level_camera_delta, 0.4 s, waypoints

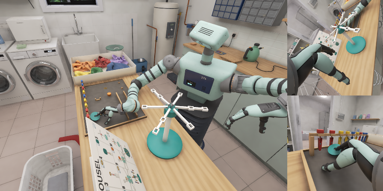R -235 620 574, -58 68 -45, -79 -33 51, 41, tips 20 6 106, 12 83 106, 5 37 62. L 333 338 286, 0 100 -1, 97 0 -22, 81, tips 13 10 103, 18 -89 104, 3 -90 105. Base. Camera 647, 1 60 80, 100 -2 0

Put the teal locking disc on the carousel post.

R499505498501499499529t491478494i501509497m500500500 L498501499500500500500t500500500 B500500500
